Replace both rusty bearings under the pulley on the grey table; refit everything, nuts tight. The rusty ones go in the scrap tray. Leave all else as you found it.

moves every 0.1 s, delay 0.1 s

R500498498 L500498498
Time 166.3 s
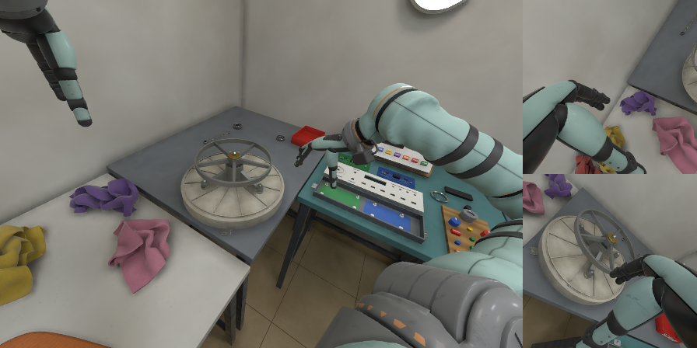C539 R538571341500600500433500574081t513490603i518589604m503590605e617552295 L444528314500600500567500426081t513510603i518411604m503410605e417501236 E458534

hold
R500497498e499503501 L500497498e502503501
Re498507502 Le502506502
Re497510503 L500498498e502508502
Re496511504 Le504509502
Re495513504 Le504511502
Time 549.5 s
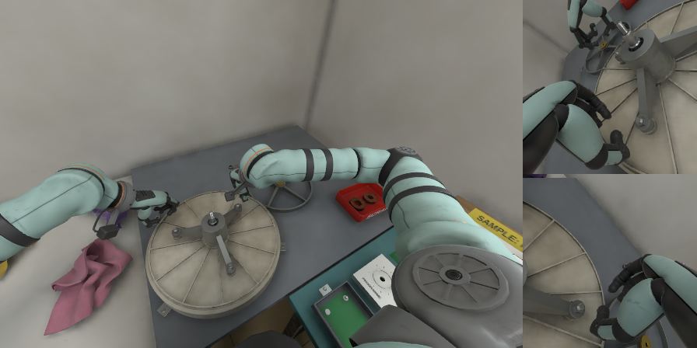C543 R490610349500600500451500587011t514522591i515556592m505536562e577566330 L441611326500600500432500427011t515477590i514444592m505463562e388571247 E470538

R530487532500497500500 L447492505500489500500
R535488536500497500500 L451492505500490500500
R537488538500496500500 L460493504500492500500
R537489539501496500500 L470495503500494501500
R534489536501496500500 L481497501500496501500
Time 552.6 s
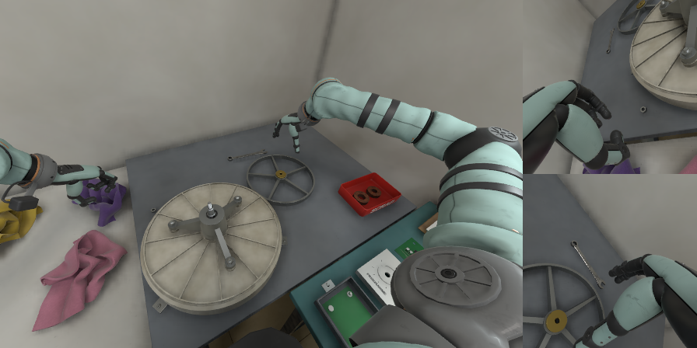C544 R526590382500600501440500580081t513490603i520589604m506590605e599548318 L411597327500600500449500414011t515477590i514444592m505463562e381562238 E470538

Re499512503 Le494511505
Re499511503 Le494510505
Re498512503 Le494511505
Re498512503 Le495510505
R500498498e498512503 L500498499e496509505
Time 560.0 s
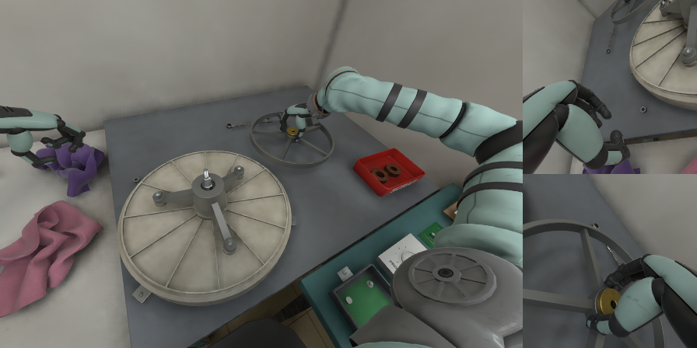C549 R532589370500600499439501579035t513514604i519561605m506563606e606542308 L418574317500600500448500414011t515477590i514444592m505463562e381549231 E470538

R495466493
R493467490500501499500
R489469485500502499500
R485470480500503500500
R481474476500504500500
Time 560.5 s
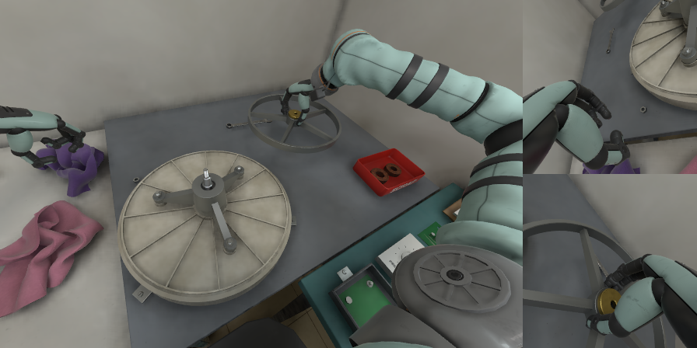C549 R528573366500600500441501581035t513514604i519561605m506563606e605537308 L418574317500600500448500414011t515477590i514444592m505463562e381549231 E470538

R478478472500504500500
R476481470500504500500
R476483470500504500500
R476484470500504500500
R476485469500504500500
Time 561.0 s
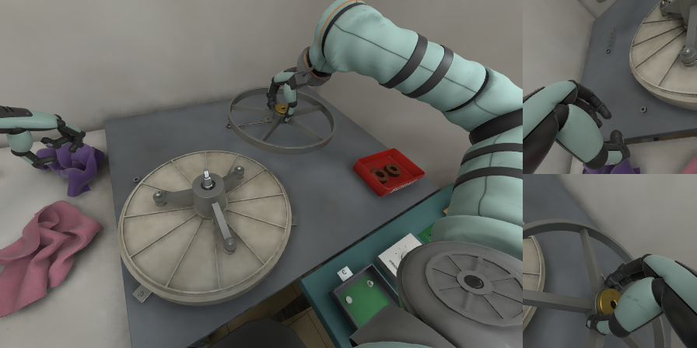C549 R517562352501600500447501585035t513514604i519561605m506563606e599535313 L418574317500600500448500414011t515477590i514444592m505463562e381549231 E470538

R475486469500504500500
R475486469500503501500
R476488470500502501500
R478491471500502500500
R478493472
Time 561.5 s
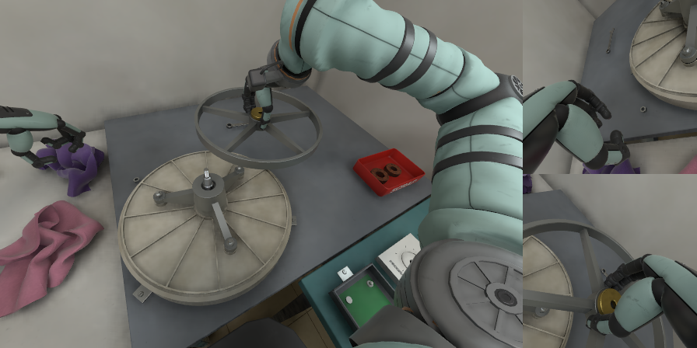C549 R503557335500600500453500588035t513514604i519561605m506563606e587532321 L418574317500600500448500414011t515477590i514444592m505463562e381549231 E470538

R479494473500501500500
R479496472
R479497472
R479497473
R480498473
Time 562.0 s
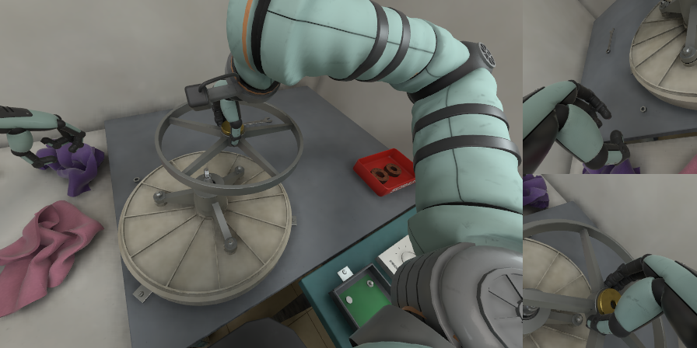C549 R491556320501600500455500589035t513514604i519561605m506563606e571524325 L418574317500600500448500414011t515477590i514444592m505463562e382549231 E470538

R482500477
R486503481
R492507488e483507504
R497510494e492512506
R500506498e498507503
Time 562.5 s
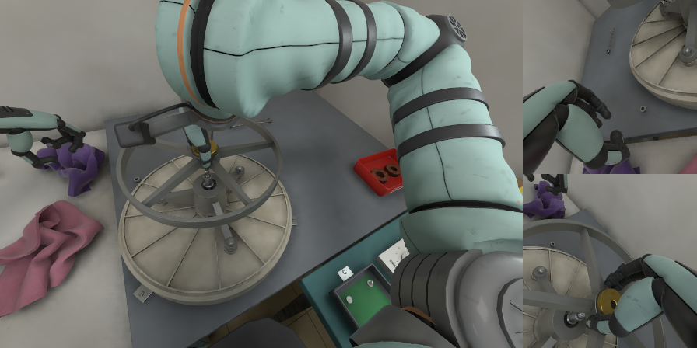C549 R482558310501600500455500589035t513514604i519561605m506563606e557521326 L418574317500600500448500414011t515477590i514444592m505463562e382549231 E470538

Re500503501
R501497498
hold
hold
R501501499
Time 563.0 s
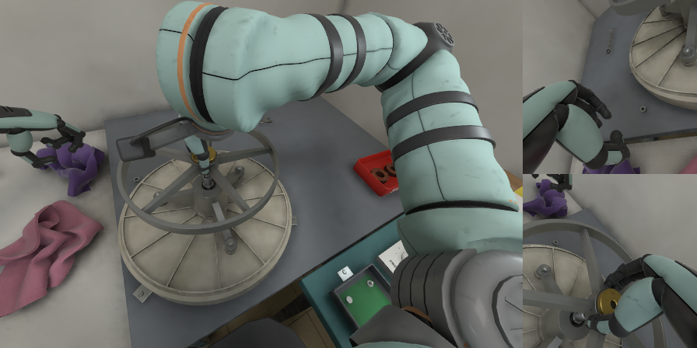C549 R482561309500600500455500589035t513514604i519561605m506563606e556522327 L418574317500600500448500414011t515477590i514444592m505463562e382549231 E470538

R501504499
R501506499
R501506499
R501506499
R501506499
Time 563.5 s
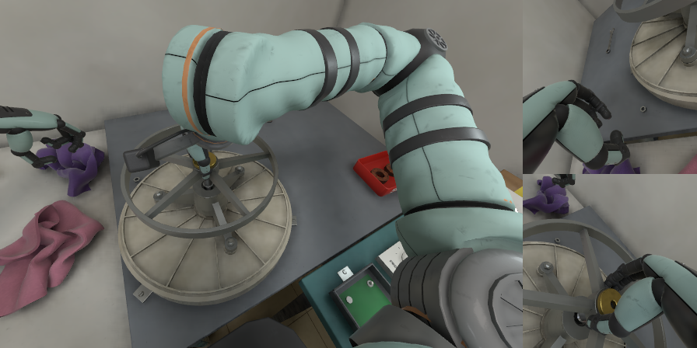C549 R482564309500600500455500589035t513514604i519561605m506563606e556524327 L418574317500600500448500414011t515477590i514444592m505463562e382549231 E470538

R501504499t504533489i500485496m498481492
R500503499
R500502499
R501502499
R501502498
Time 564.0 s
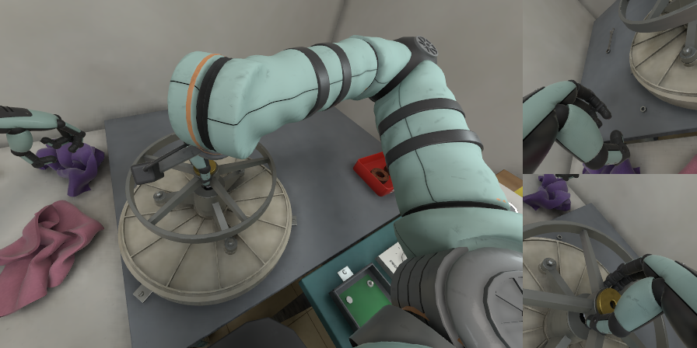C549 R482568310500600500455500589035t514514604i520561605m506562605e556527328 L418574317500600500448500414011t515477590i514444592m505463562e382549231 E470538

R501502498
R501503499
R501504499
R501504499
R500504499
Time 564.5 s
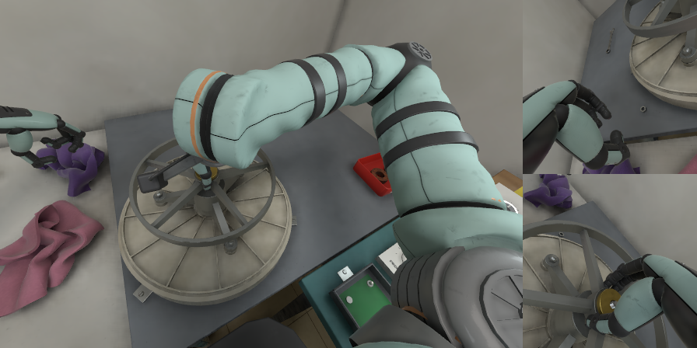C549 R482572310500600500455500589035t514514605i520561605m506562605e556529329 L418574317500600500448500414011t515477590i514444592m505463562e382549231 E470538

hold
R501498498
hold
hold
R501499499t501518496i500493498m499490497
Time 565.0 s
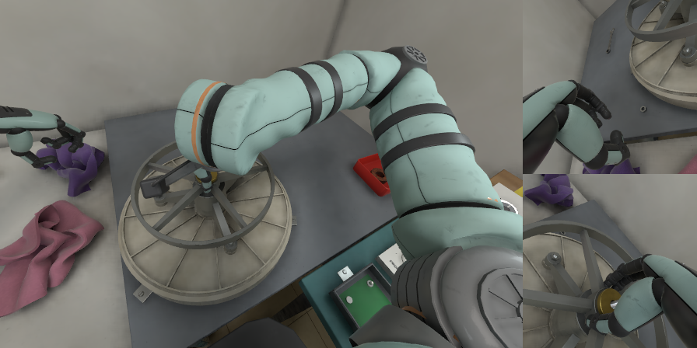C549 R482573310500600500455500589035t514514605i520561605m506562605e555530329 L418574317500600500448500414011t515477590i514444592m505463562e382549231 E470538

Rt500501500i500500501m500499500
Rt500499500i500501500m500501500
Rt500499500i500501500m500501500
Rt500499500i500502500m500502500
Rt500498500i500503500m500503500
Rt500493500i500509500m499509500
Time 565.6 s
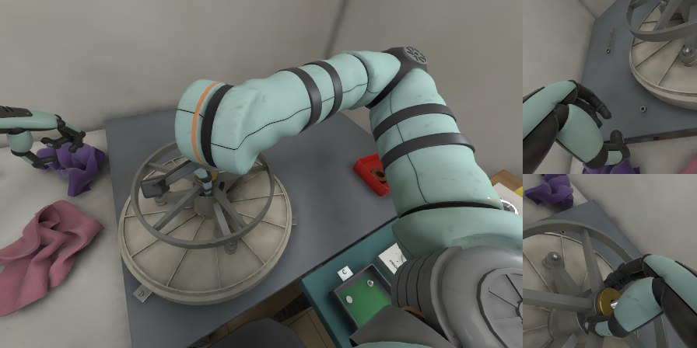C549 R482573310500600500455500589040t514511605i520563605m506565606e555530329 L418574317500600500448500414011t515477590i514444592m505463562e382549231 E470538

Rt499489499i500513499m499513499
Rt499489500i500512500m499512500
R501497499t499493500m500506500
R501491499t499498500m500502500
R501484499
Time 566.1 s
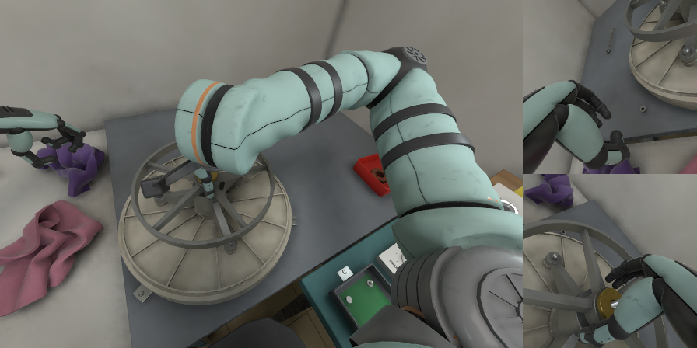C549 R482573310501600500455500589067t513499605i520578605m505579606e555530329 L418574317500600500448500414011t515477590i514444592m505463562e382549231 E470538

R500481498
R500480499
R501481499
R501483499
R501490499e500502501
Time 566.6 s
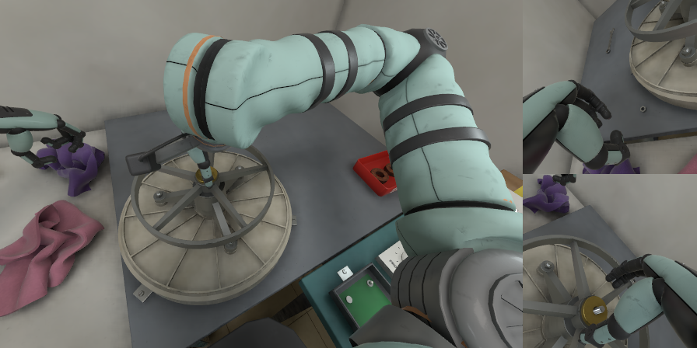C549 R482564310501600500455500589067t513500604i520579606m506579605e556523327 L418574317500600500448500414011t515477590i514444592m505463562e382549231 E470538

R501496499e500504502
hold
hold
R504491503t500497500i500503500m500503500 L506507504t500501500i500499500
R509485509500499500500t500492500i500508500m500508500 L512518511
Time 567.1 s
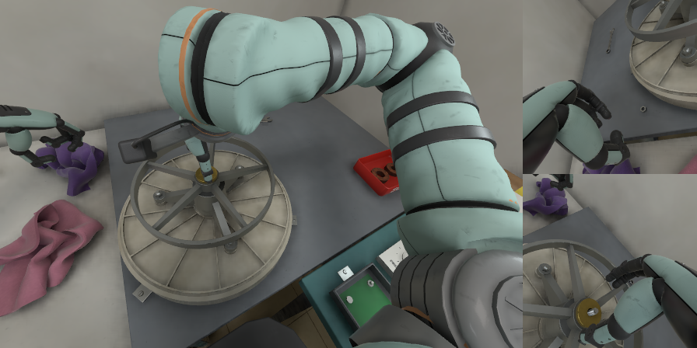C549 R482561309500600500455500589067t513500604i520579606m506579605e557522327 L418574317500600500448500414011t515477590i514444592m505463562e382549231 E470538

R519489519500497500500t500490499i500509499m500510500 L517527518
R527495529500496500500i500506499 L521533522
R533498537500496500500e547526495 L523535523e510513513
R537498540500495500500e549526490 L521533521e518520520
R538497541500495500500 L516526516
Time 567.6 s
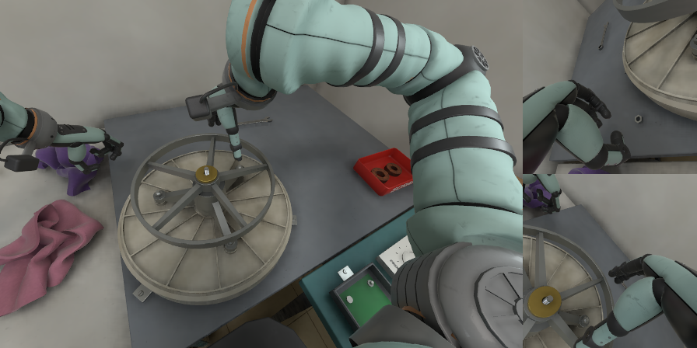C549 R493557322500600500450501586081t513490603i520589604m506589605e575528325 L427590327500600500448500414012t515478590i514443592m505463562e387556240 E470538

R537497540500495500500 L512518510501500500500
R536498539501495500500 L506510504
R535497540501495499500
R532497536501495499500 L500499500
R527498531501496500500
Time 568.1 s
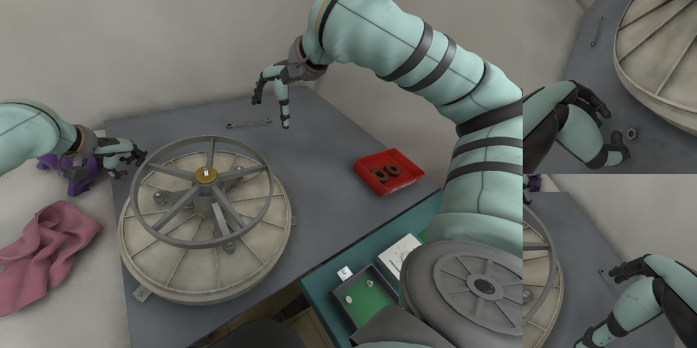C549 R513557346500600499442501581081t513489603i520589604m506589605e597535315 L432600333500600500448500414012t515478590i514443592m505463562e392564246 E470538

R521498523501497500500
R515498515501498499500
R508498508
hold
R499499498500500500500
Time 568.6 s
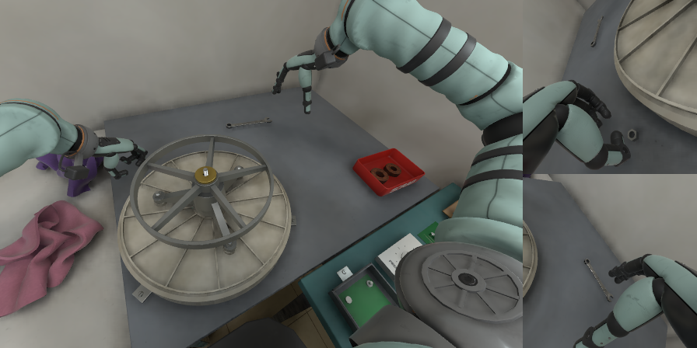C549 R524557358500600500437500578081t513489603i520589604m506589605e603534310 L432600333500600500448500414012t515478590i514443592m505463562e392564246 E470538

hold
R500498498 L500499498500501500500
L500507497500505500500
L500516497500509500500
L499517497500508500500
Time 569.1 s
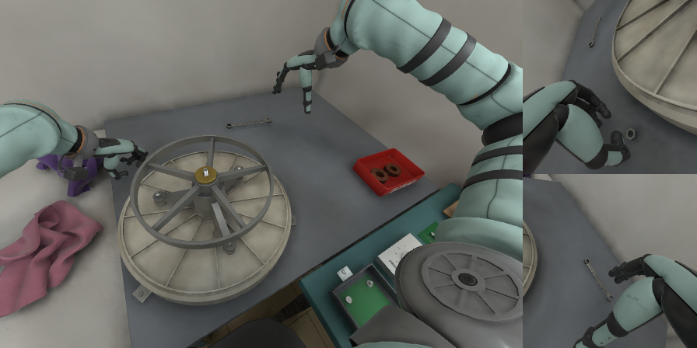C549 R524557358500600500437500578081t513489603i520589604m506589605e603534310 L432601333500600500445500416012t515478590i514443592m505463562e393565246 E470538

L499514498
L500511498500501500500
L500507498t500498500i500503500
Lt500495500i500505500
Li501505500
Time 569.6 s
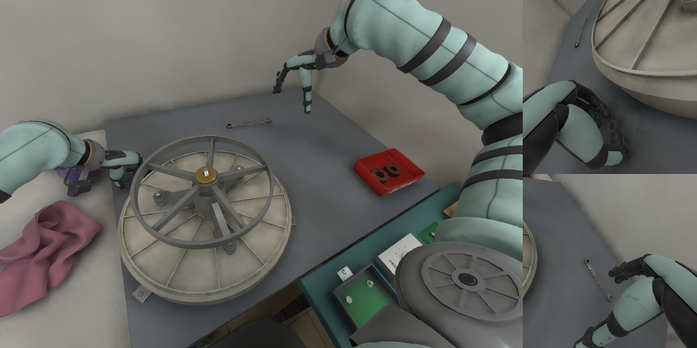C549 R524557358500600500437500578081t513489603i520589604m506589605e603534310 L432609332500600500439500421012t515477590i514444592m505463562e394569246 E470538

Li501505500
Li501505500
Lt500499500i500505500
Lt500502500i500501500
Lt500498498i500503498m500500499
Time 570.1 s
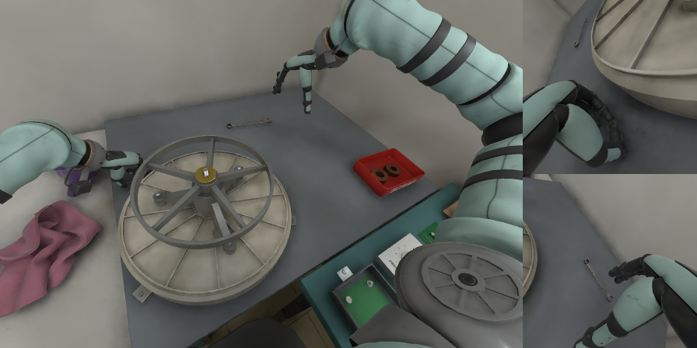C549 R524557358500600500437500578081t513489603i520589604m506589605e603534310 L432609332500600500439500421004t515473590i515450592m505463562e394569246 E470538

Lt501494497i501505496m500500497
Lt501493497i501506496
Lt501492497i501508497m500500497
L500495499m500500497
L500490499
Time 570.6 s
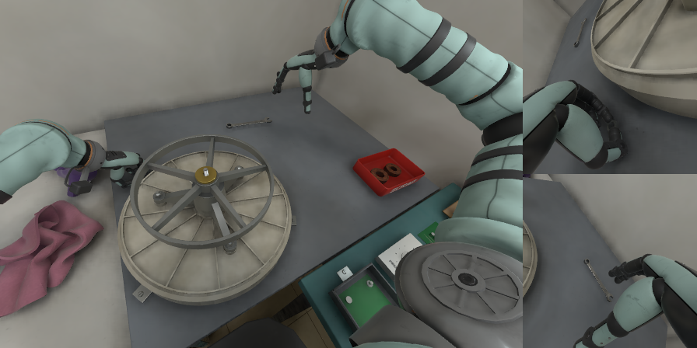C549 R524557358500600500437500578081t513489603i520589604m506589605e603534310 L432609332500600500439500421003t515473590i515451591m505463559e394569246 E470538

L500485498i502508496m500500497
L500481498t501491496
L500477499
L500474499m500500498
L499476498
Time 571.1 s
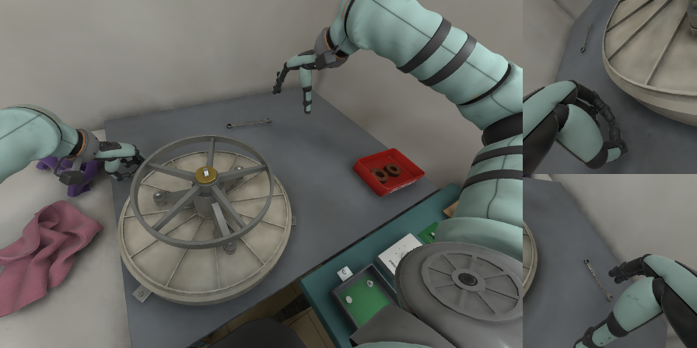C549 R524557358500600500437500578081t513489603i520589604m506589605e603534310 L432601332500600500439500421003t515473590i517452592m505463555e393565246 E470538

L499480498
L500488499m500499499
hold
hold
hold
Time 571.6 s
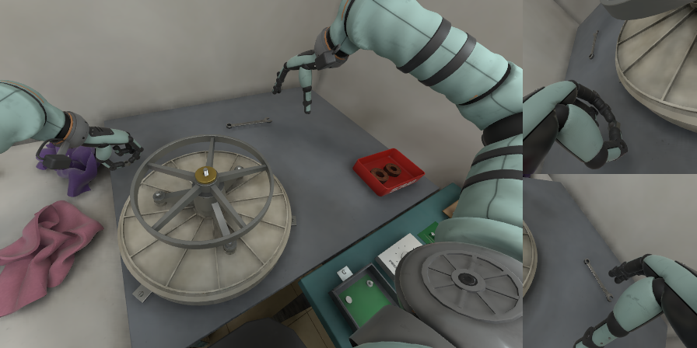C549 R524557358500600500437500578081t513489603i520589604m506589605e603534310 L432593332500600500439500421003t515473590i517452592m505462553e393561247 E470538

L500487498
L500473498
L500461498
L500451498500499500500
L506445496500496500500
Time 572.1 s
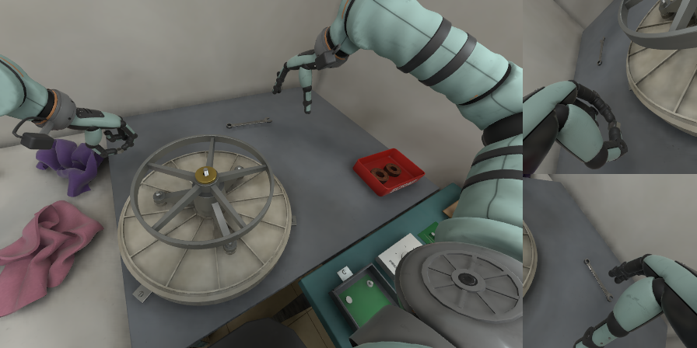C549 R524557358500600500437500578081t513489603i520589604m506589605e603534310 L432580332500600500439500420003t515473590i517452592m505462553e392555248 E470538

L514446493500491500500
L526462487500480500500
L538480481500471500500
L543493479500468500500
L544500479500468499500
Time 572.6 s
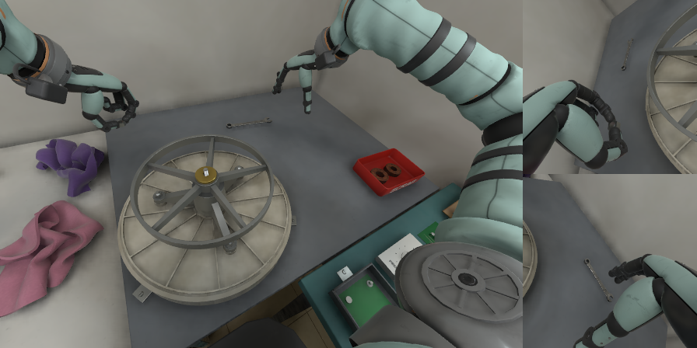C549 R524557358500600500437500578081t513489603i520589604m506589605e603534310 L446561326499600500471500404003t515473590i517452592m505462553e393537248 E470538

L544502479500467499500
L544503480500466499500
L544503480500467499500
L542502479500468499500
L537501481500471500500
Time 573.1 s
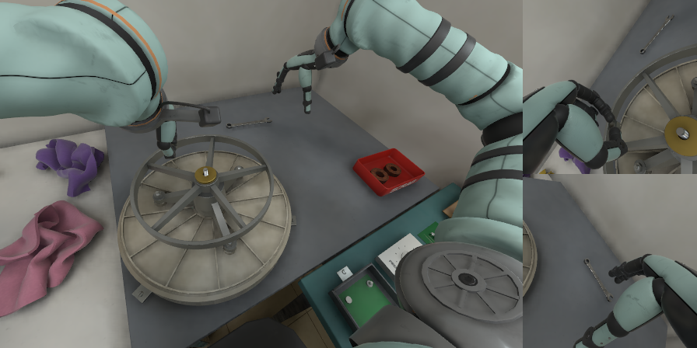C549 R524557358500600500437501578081t513489603i520589604m506589605e603534310 L471563315500600500532500405003t515473590i517452592m505462553e410516256 E470538

L530501485500476500500
L519505490500485499500
L509508494500492499500
L502505497
hold
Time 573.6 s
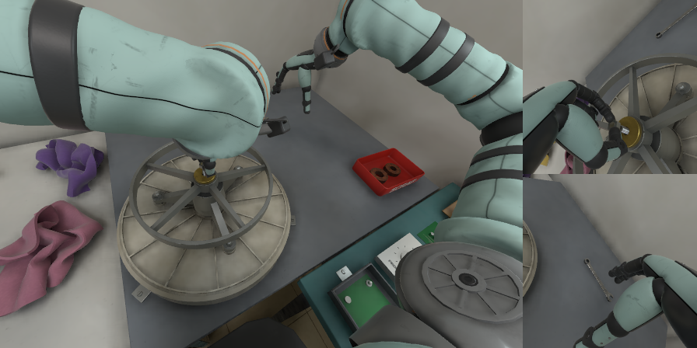C549 R523557358500600500437500578081t513489603i520589604m506589605e602534310 L482567310499600500561501421003t515473590i517452592m505462553e430504259 E470538

Lt502492497i500508495
hold
hold
hold
L499500499
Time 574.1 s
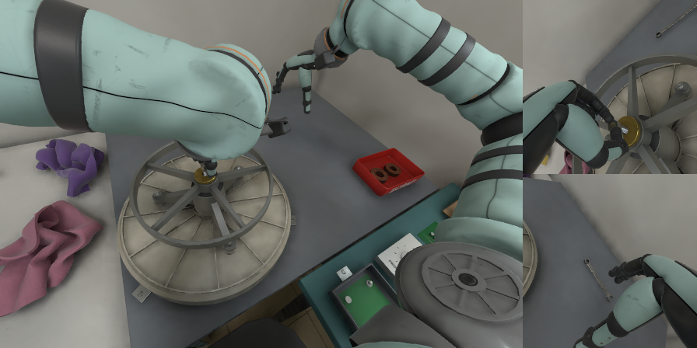C549 R524557358500600500437500578081t513489603i520589604m506589605e602534310 L482567310500600500561500420004t516473591i515452592m505462553e431504260 E470538

L499502499
L500503498
L500502498
L499502499
L499502499
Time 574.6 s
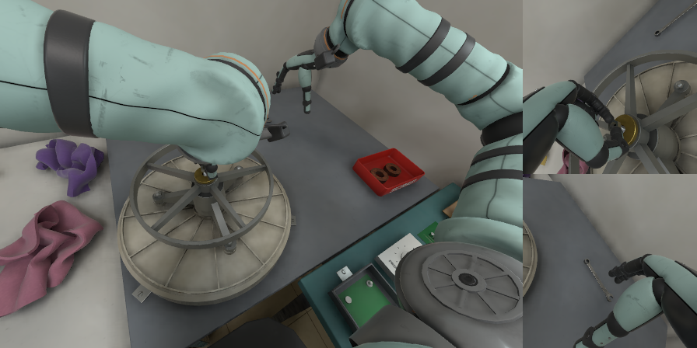C549 R524557358500600500437500578081t513489603i520589604m506589605e602534310 L482568310500600500561500420004t516473591i515452592m505462553e431505260 E470538

L500502498
L500501498t500493497i501506497
Lt500498499i500502499
Lt500501500i500499500
Lt500502500
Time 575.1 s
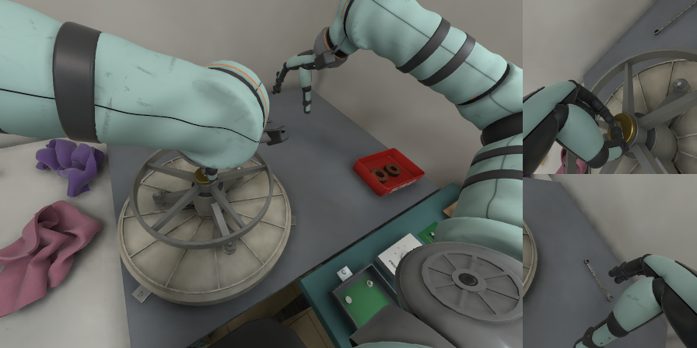C549 R524557358500600500437500578081t513489603i520589604m506589605e602534310 L482570310500600500561500420004t516473590i515451592m505462553e431505260 E470538

Lt500503500i500498500
Lt500503500i500498499
Lt499505500i499494499m500500501
Lt499502500m500501504
Lm500500505
Lt499499500m500500505
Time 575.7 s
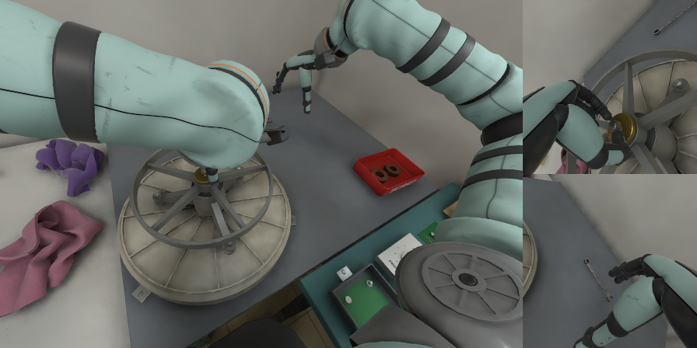C549 R524557358500600500437500578081t513489603i520589604m506589605e602534310 L482570310500600500561500420012t516478590i515445591m505463555e431505260 E470538

Lm500500505
L499499499500499500500m500501504
L500500499500495500500
L500501498500491500500t500497500i500502500
L500500498500493500500t500495500i501504500m500500501
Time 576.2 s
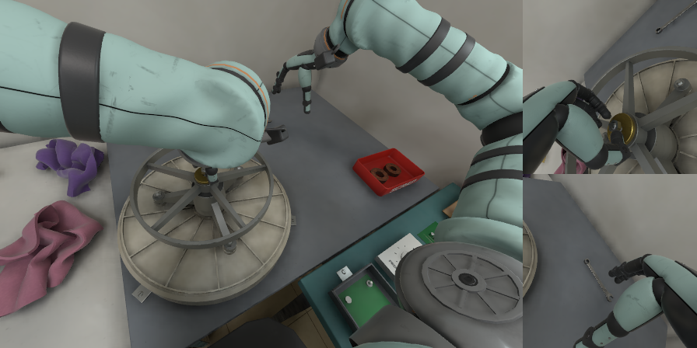C549 R524557358500600500437500578081t513489603i520589604m506589605e603534310 L482570310500600500563500423011t515477590i514444591m505464562e432505261 E470538

Li501505500
Li501505500
Lt499503500i500504500
Li500504501
Lt500502500i499500500
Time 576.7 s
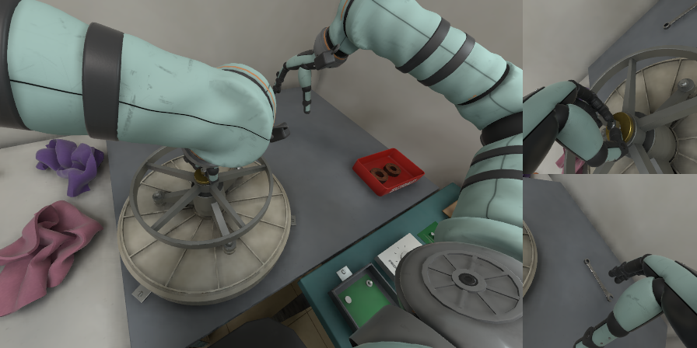C549 R523557358500600500437500578081t513489603i520589604m506589605e602534310 L482570310500600500568500427005t515474591i515450591m505464562e434504261 E470538

Lt501497498i501503498m500500499
L500499498501504500500t501492497i501506496m500500497
L500499499500525500500t501491496i502508495e471522504
L500499500500547500500i501507496m500500497
L500499500500556499500t501492497i502509495m500500497
